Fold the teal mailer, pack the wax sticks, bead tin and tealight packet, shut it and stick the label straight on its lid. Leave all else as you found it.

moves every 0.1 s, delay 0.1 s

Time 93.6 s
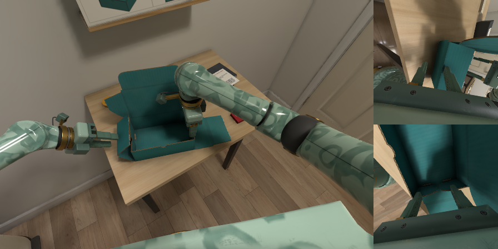C555 R505631343500600502477498597070e568585308 L442633330565568534567428515040e380573248 E490555

L523499505499500502500
L521501504498500504500
R500505500 L519502504498500506500
L517505503498500508500
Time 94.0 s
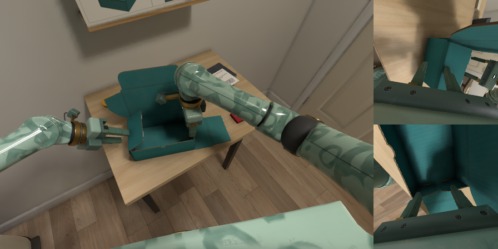C555 R505631343500600503477497597070e568585307 L452630332564569534568429516040e382574252 E490555

L518506503497500509500
L515508503497500513500
L508507502498499516500
L503506501499498518500
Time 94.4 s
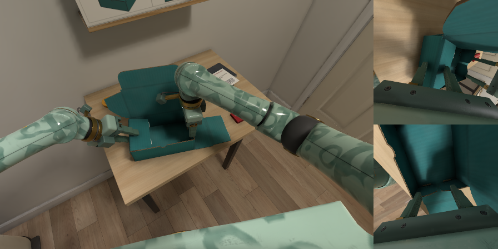C555 R505631343499600503477497597070e568585307 L458632333553579531578440518040e385574259 E490555

L501507502501497519500
L500508503503496519500
L500508504504496518500
L499508506506497518500
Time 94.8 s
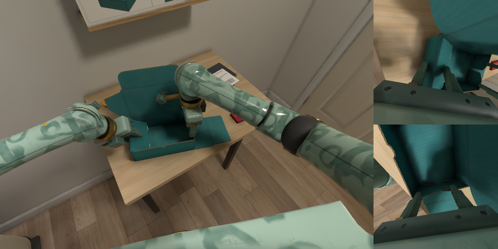C555 R505631343499600502477498597070e568585307 L458634334528589536590463521040e389573265 E490555

L499508507507497518500
L499508507508497517500
L498509508509498516500
L497510509509499515500
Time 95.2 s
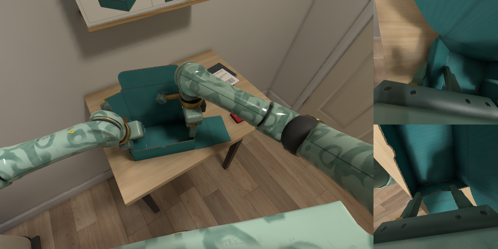C555 R505631343499600502477498597070e568585307 L458637336503589546596485522040e396577270 E490555

L497510509509499513500e515508505
L497510508508499510500
L497508507507500506500
L498505504504500503500
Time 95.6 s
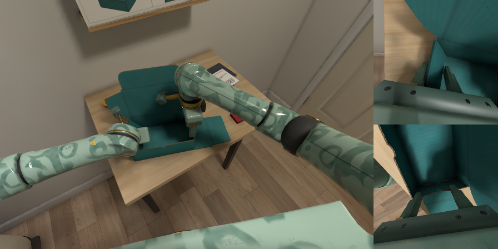C555 R505631343499600502477498597070e568585307 L457642340488581557597499523040e402581272 E490555

hold
hold
R500507500 L492503503500501500469
R500509500 L486502504
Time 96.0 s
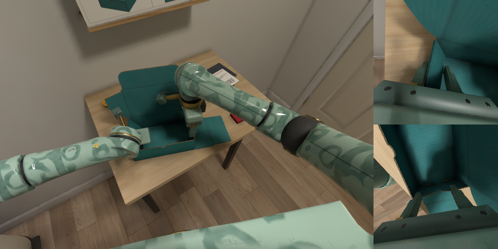C555 R505631343499600502477498597070e567585307 L457642341487580559598500522038e403582272 E490555

R500510501 L487503504501501500500
L494503503
hold
L496503503
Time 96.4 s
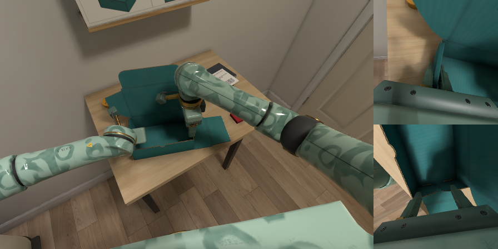C555 R504631343499600502478498597070e567585308 L454642341488580559598499521012e401581271 E490555

L496507502501500501496
L496511502
L497514502
L497516502
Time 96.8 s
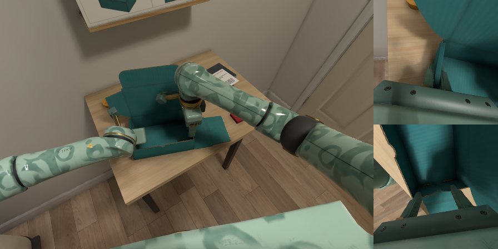C555 R504631344499600502478498597070e567586308 L453642342488580559598500521010e401581272 E490555

L497518501
L497519501
hold
hold
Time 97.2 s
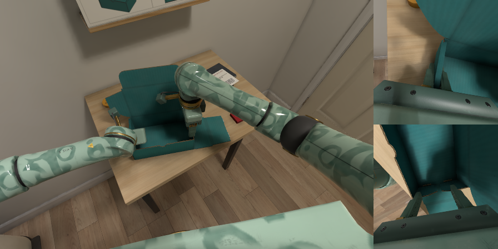C555 R504631344499600502478498597070e567586308 L453643342488580558598500521009e401581272 E490555

hold
hold
L498517501
L498517501502500501496
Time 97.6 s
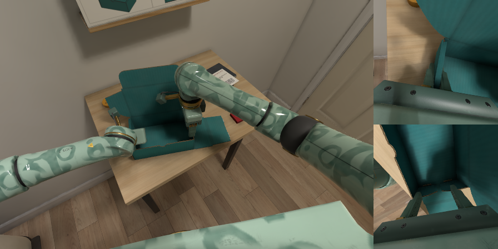C555 R504631344499600502478498597070e567586308 L453643342488581558598500521009e401581272 E490555

L498517500502500501509
hold
L498516501502500501500
hold
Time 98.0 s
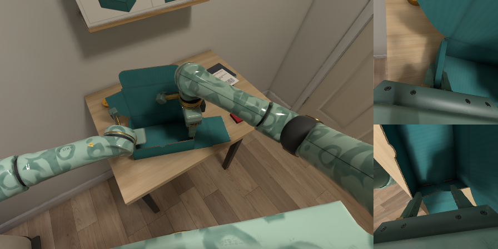C555 R504631344499600502478498597070e567586308 L453644341488581557598500521009e401581272 E490555

hold
L498516501
L497517500
hold
hold
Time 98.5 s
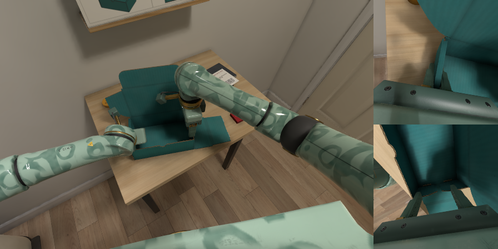C555 R504631344499600502478498597070e567586308 L453644341488582556598500521009e401581272 E490555

hold
hold
hold
L497510502
L497504503e499501499
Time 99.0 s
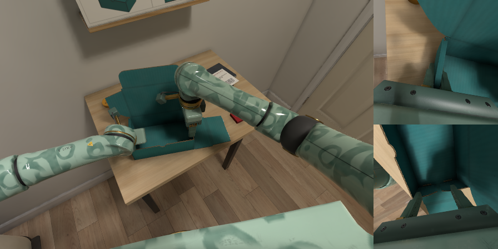C555 R504631344499600502478498597070e567586308 L453644341488582556598500521009e401581272 E490555

L497499504
L498497504504500501508
L498498504
hold
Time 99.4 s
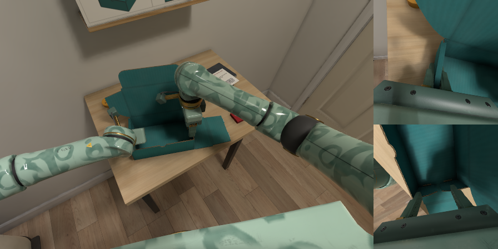C555 R504631343499600502478498597070e567585308 L453642341488580558598499521009e400580271 E490555

hold
hold
hold
L500501501500500500500
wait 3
L500501501500500500513
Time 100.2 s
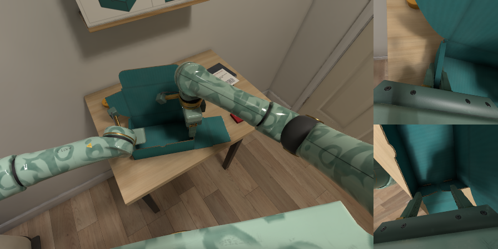C555 R505631343499600502478498597070e567585307 L453642341488580559598499521009e401581271 E490555

hold
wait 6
L500501501500500500490
hold
hold
